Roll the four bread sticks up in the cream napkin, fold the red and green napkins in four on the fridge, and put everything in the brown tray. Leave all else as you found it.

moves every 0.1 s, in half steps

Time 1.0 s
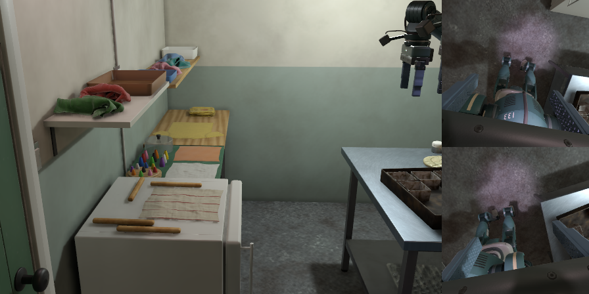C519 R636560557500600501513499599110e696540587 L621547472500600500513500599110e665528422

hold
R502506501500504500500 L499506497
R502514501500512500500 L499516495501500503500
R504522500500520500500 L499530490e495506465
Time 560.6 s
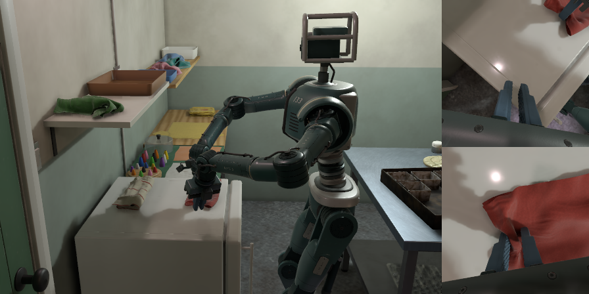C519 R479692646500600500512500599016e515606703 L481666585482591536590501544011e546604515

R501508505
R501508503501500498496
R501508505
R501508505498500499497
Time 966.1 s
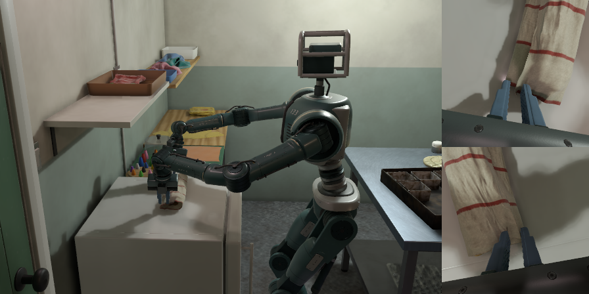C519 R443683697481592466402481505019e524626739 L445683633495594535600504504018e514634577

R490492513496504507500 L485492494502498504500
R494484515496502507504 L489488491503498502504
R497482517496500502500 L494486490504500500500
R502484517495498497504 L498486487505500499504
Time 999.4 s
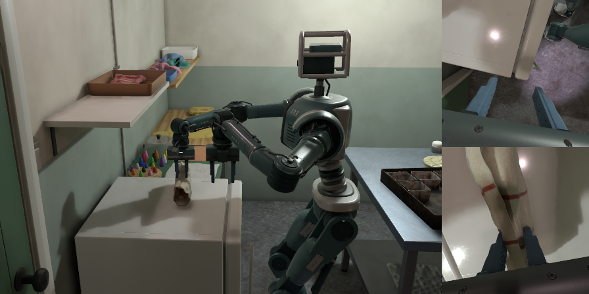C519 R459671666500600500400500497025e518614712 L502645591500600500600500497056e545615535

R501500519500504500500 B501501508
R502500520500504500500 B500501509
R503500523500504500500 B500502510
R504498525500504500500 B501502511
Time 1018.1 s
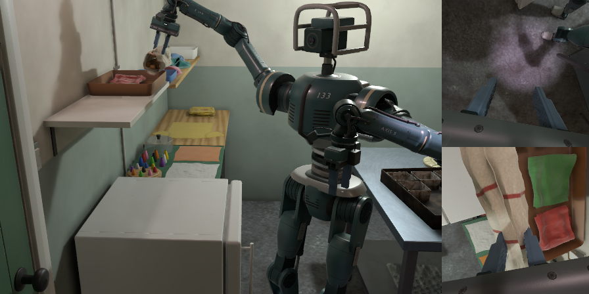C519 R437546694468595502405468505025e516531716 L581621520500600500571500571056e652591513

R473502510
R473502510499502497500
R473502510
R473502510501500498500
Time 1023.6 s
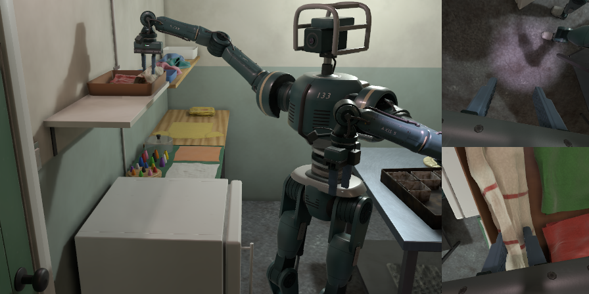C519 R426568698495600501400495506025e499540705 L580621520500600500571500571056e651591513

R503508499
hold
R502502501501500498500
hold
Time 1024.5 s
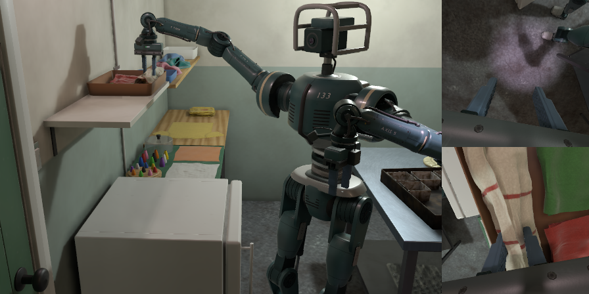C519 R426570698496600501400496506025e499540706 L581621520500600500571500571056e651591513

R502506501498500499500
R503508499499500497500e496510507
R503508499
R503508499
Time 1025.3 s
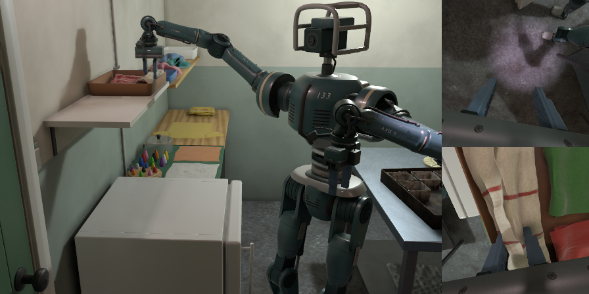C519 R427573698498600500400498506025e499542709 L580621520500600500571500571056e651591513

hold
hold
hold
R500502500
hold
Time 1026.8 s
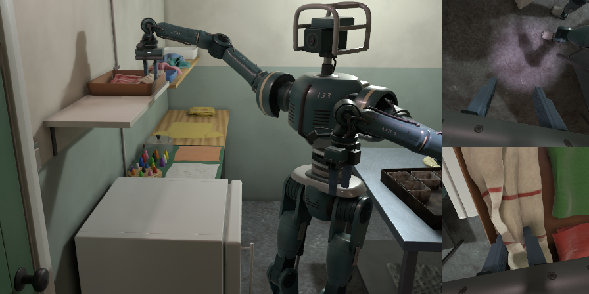C519 R428575698499600501400499506025e499542710 L581621520500600500571500571056e651591513

R500504500
R500504500499500497500
hold
R500502500500500500500
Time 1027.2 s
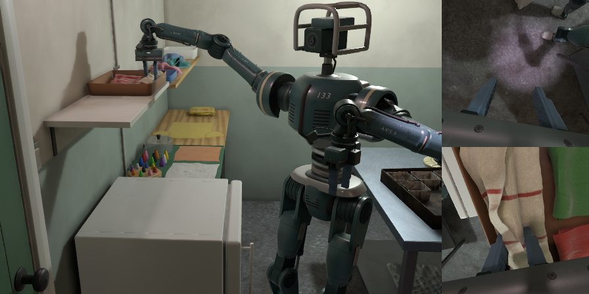C519 R428575698500600500400500506025e499543709 L581621520500600500571500571056e651591513

hold
R502502501
hold
hold
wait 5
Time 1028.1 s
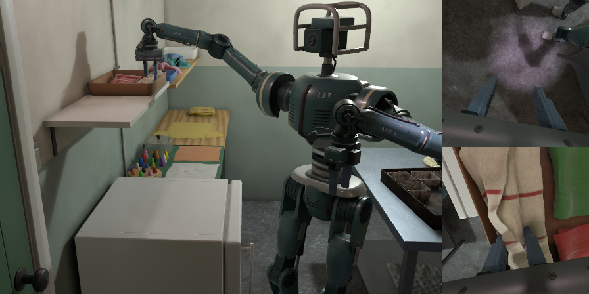C519 R428575698499600500400499506025e499543710 L581621520500600500571500571056e651591513

R499502502500500500504
R497502501
hold
R498498499500500500503
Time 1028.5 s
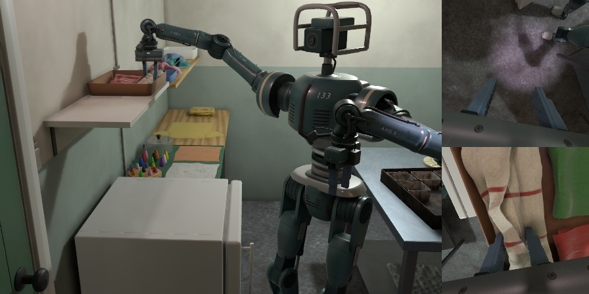C519 R428576698499600500400499506029e499543710 L581621520500600500571500571056e651591513

R498498499500500500506
hold
R497500501
hold
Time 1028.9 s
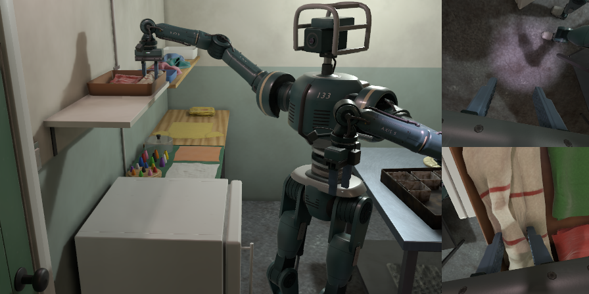C519 R427575698499600500400499506035e499543709 L581621520500600500571500571056e651591513

hold
hold
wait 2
R500496500
R500492500
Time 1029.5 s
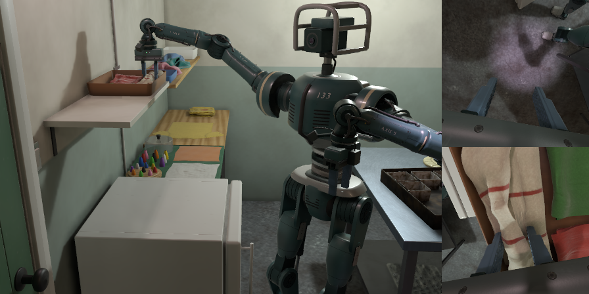C519 R427575698499600500400499506035e498543709 L581621520500600500571500571056e651591513

R500488500
R500484500
R500482500
R500482500
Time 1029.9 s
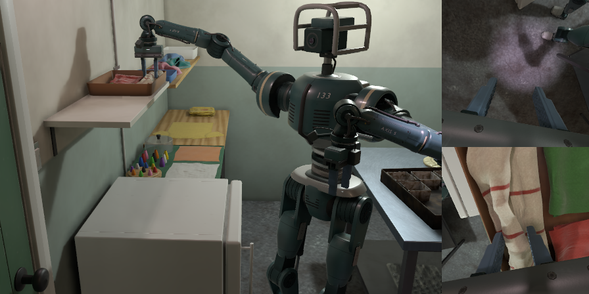C519 R427572698499600500400499506035e498542707 L581621520500600500571500571056e651591513

R498482499
R498482499500500500503
R500482500
R500482500
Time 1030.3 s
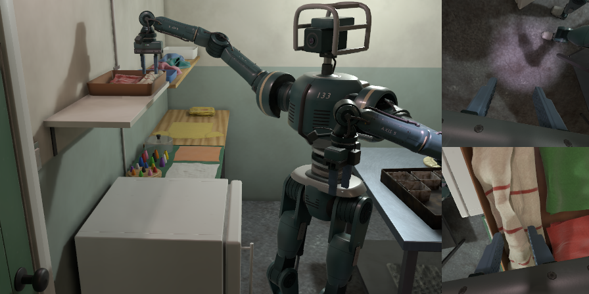C519 R427568698499600500400499506038e497540704 L581621520500600500571500571056e651591513

R499484502
R499484502501500503500
R500486500
R500490500
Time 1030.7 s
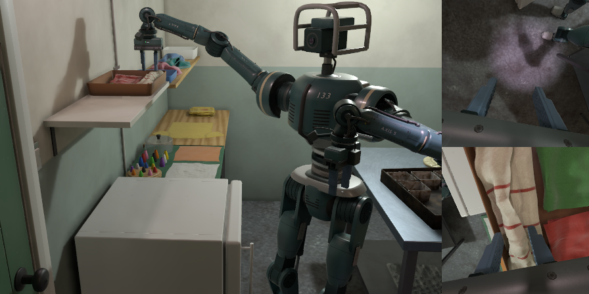C519 R427564698498600501400498505038e497540702 L581621520500600500571500571056e651591513

hold
hold
hold
hold
R498490508500502504505
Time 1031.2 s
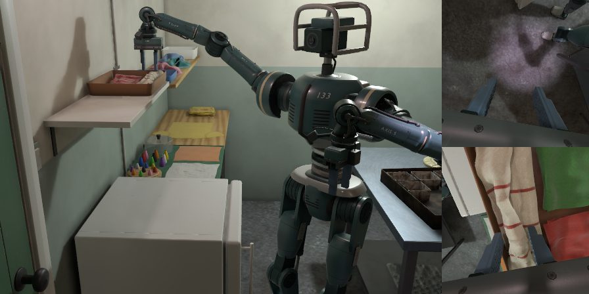C519 R427564698498600501400498505038e497539701 L581621520500600500571500571056e651591513

R493480517500500507512
R489474526502500513500
R487474534503500515504
R485476542504500516500
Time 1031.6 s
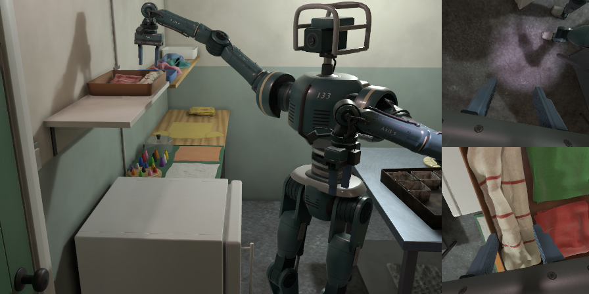C519 R425559703490599501401489506054e498539702 L581621520500600500571500571056e651591513

R485482545508498514503
R485484545510498515500
R483484545510500515504
R483486548510500515500
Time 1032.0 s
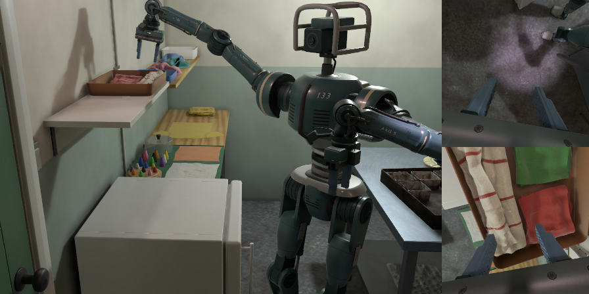C519 R421555713478597507403478504061e499538703 L581621520500600500571500571056e651591513

R484490551508498514504
R483492553508498514500
R483492553508500514500
R486494543507500511500
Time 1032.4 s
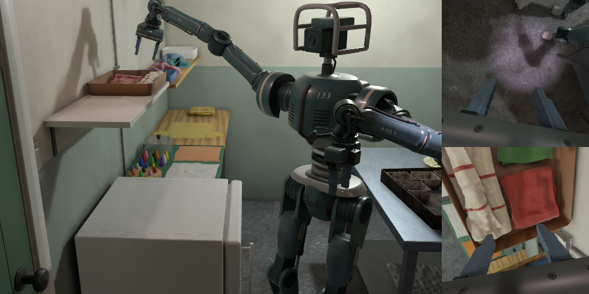C519 R418553724468594513405468502065e499539705 L581621520500600500571500571056e652591513

R489498531507500509500
R493500517
hold
hold
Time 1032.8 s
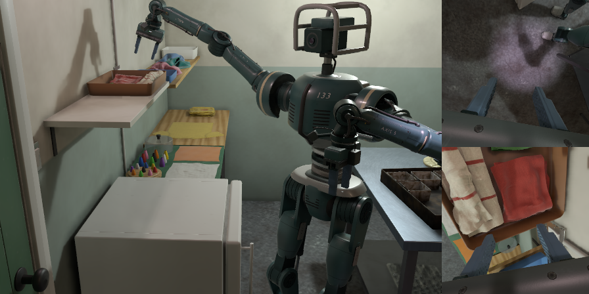C519 R416553729465592515407464501065e499540706 L581621520500600500571500571056e652591513

R501500498
hold
hold
R500500493501492498503
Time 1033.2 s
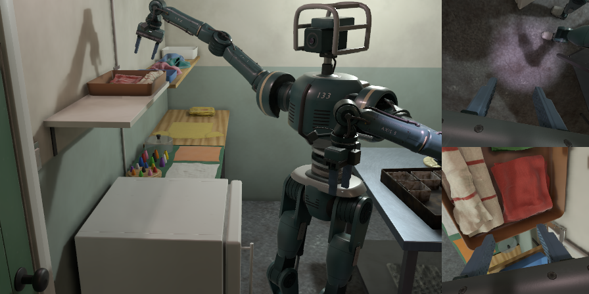C519 R417553729465592516407464501065e500539707 L581621520500600500571500571056e651591513

R500500484504484498500
R502500473507476495500
R502500469509470493500
R500500465509466493500
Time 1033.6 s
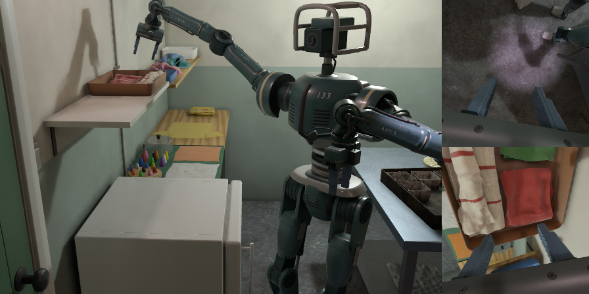C519 R417553724466593514407468484068e501538707 L581621520500600500571500571056e651591513

R500502465507466495504
R501500466507468495500
R501500466510468494500
R500502465510466494500
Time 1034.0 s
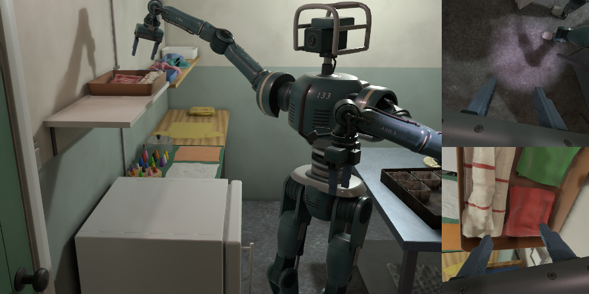C519 R417553716466593512413474459072e502537707 L581621520500600500571500571056e651591513

R500502465509468493503
R501500466509468493500
R500502468507468495500
R500502468507468495500
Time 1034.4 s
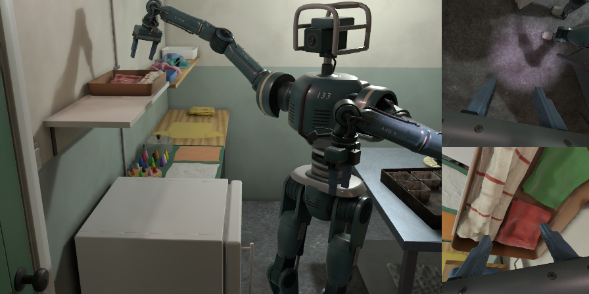C519 R417554709468594511424481437075e502536705 L581621520500600500571500571056e651591513

R500502468507468495500
R501502466507466495500
R500502468507466495503
R500502468507468495500
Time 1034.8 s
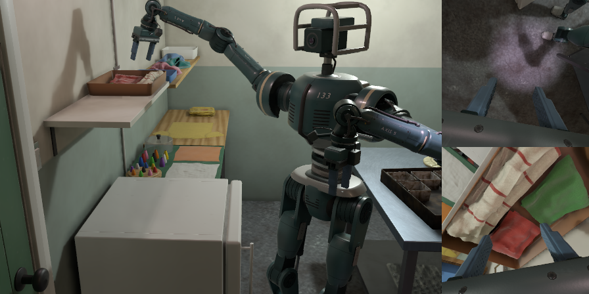C519 R417554702469595509442488420076e501536704 L581621520500600500571500571056e651591513

R500502468507468495503e493504491
R501502466510466494500e492504490
R500504468510468494500e493500489
R499502467507468495500
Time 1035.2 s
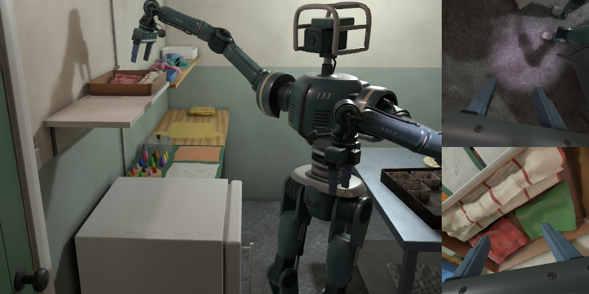C519 R417555695471595508463497407079e500536701 L581621520500600500571500571056e651591513

R500502468507468495503
R499502469507468495500
R499502469507468495500
R501502475506474497500
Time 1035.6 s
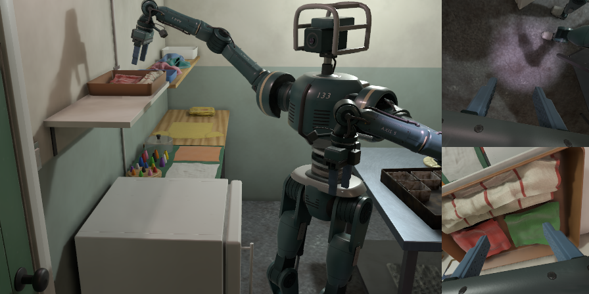C519 R417555688472596507486503401082e498536698 L581621520500600500571500571056e651591513

R500502484504482498500
R500500493
hold
R500500500500500500500
hold
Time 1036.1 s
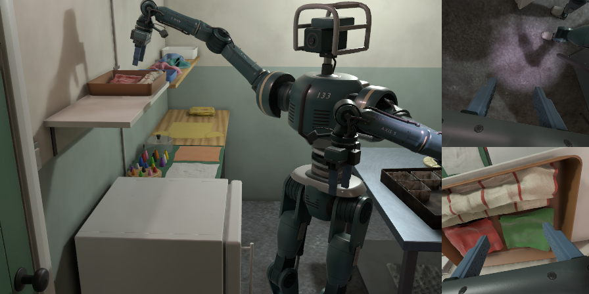C519 R417555685473596507494505400082e498535697 L581621520500600500571500571056e651591513

R500502500500500500497
R507506500499500497500
R516510500497500494500
R522514501494500490497
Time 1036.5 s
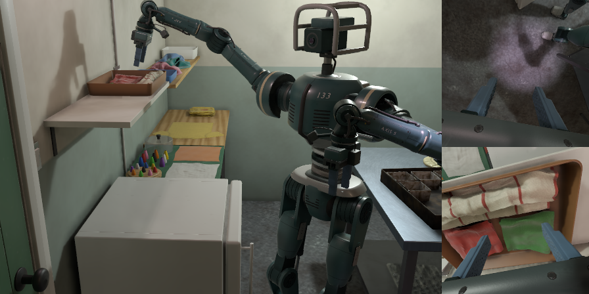C519 R419556685475597506494505400079e499536698 L581621520500600500571500571056e652591513

R525520501494500487500
R526524499495500485497
R522526499494502487500
R519526499495502488497
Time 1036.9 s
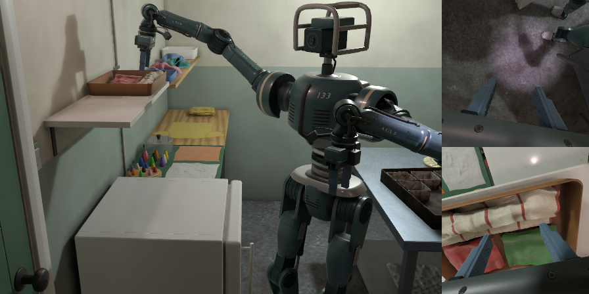C519 R424561685484599502494501400073e499537702 L581621520500600500571500571056e652591513

R514528499497500489500
R509524501501500491497
R506516501501500494500
R503508499499500497497
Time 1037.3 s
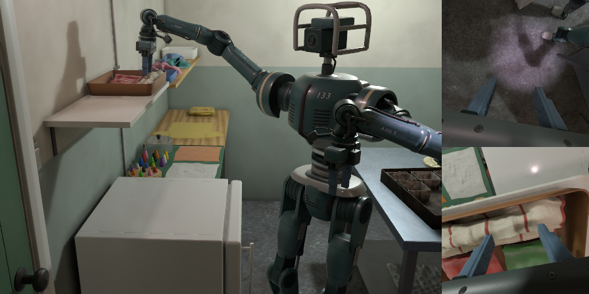C519 R426566686491600501494501400067e499539704 L580621520500600500571500571056e652591513

hold
R500500500500500500497
hold
R500500500500500500497
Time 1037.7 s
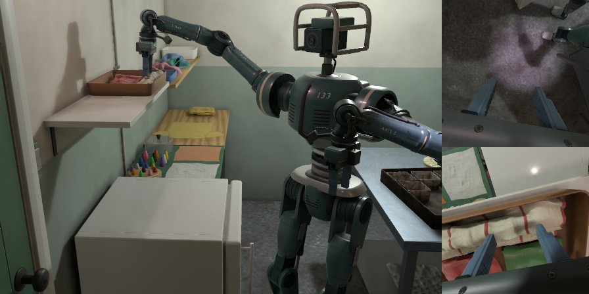C519 R426567686491600501494500400061e499539704 L581621520500600500571500571056e651591513

hold
R500500500500500500497
R500502500
R500504500
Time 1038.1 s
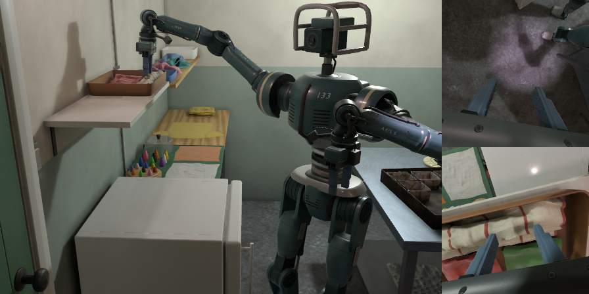C519 R426567685491600501494500400055e499539704 L581621520500600500571500571056e651591513

R500506500
R500508500499500497500
R500508500
R500508500501500498497
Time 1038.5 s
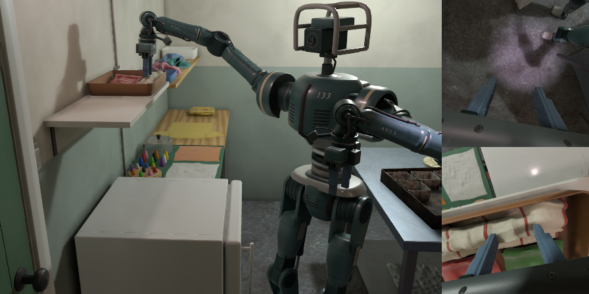C519 R426568686492600501494500400055e498539705 L581621520500600500571500571056e651591513

R500506500
hold
hold
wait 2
R500500500498500499496
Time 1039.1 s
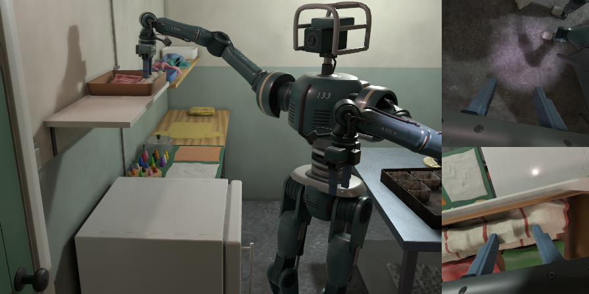C519 R426569686493600501494501400052e498540705 L581621520500600500571500571056e651591513

hold
hold
R500500500500500500496
hold
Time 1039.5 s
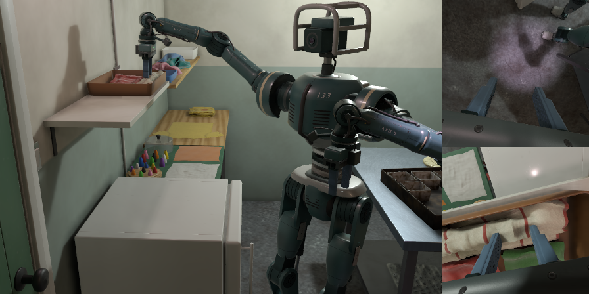C519 R426569686493600500494500400044e498540705 L581621520500600500571500571056e651591513

hold
hold
hold
hold
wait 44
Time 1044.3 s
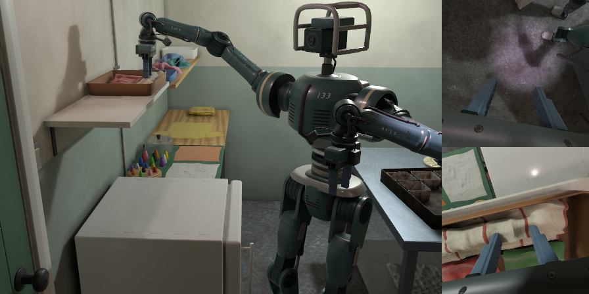C519 R426569686493600501494500400044e498540705 L581621520500600500571500571056e651591513

R500500500500500500495
hold
hold
hold
R500500500500500500496
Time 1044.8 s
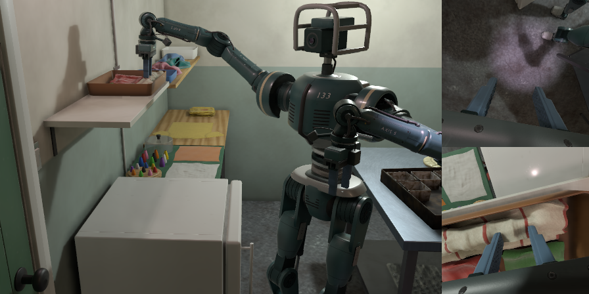C519 R426569686493600501494500400039e498540705 L581621520500600500571500571056e651591513

hold
R500500500500500500495
hold
R500500500500500500496
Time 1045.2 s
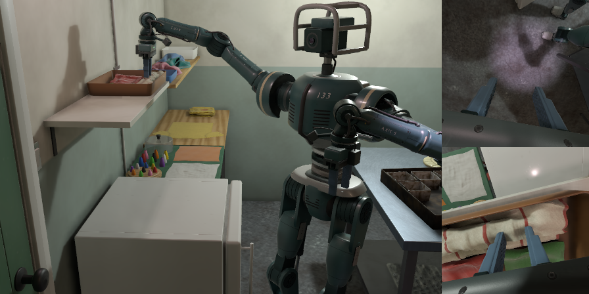C519 R426569686493600501494500400030e498540705 L581621520500600500571500571056e651591513

hold
R500500500500500500496
hold
hold
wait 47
